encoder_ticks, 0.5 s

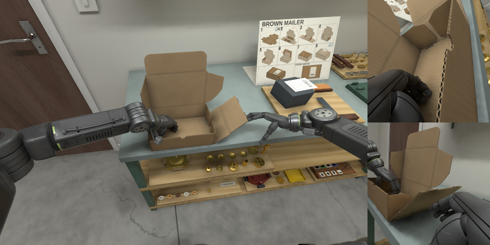R joints 29 73 -49 86 152 -50 -55, 471 -312 62, -9 68 -73, 83 46 33, 81, tips 13 -9 104, 18 88 104, 4 86 105, -10 86 102, -23 86 87. L joints 73 29 -94 95 56 -45 25, 531 -3 15, 5 2 -100, -63 78 -1, 52, tips 11 -7 104, 18 -73 106, 4 -69 105, -10 -73 102, -23 -75 92. Torso joints 676. Base. Head -8 49. Camera 126 -12 544, 65 -9 -75, -13 -99 0
2382,2883,1495,3029,3773,1482,1424,81,13,-9,104,18,88,104,4,86,105,-10,86,102,-23,86,87,2878,2372,980,3125,2683,1536,2333,52,11,-7,104,18,-73,106,4,-69,105,-10,-73,102,-23,-75,92,676,0,0,2048,1961,2602

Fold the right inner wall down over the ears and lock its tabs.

2478,2855,1506,3139,3562,1532,1456,46,13,22,106,17,72,108,4,77,106,-10,82,102,-23,83,89,2863,2371,975,3114,2669,1553,2333,38,13,-11,104,18,-69,106,4,-71,105,-10,-73,102,-23,-75,92,676,0,0,2048,1961,2602
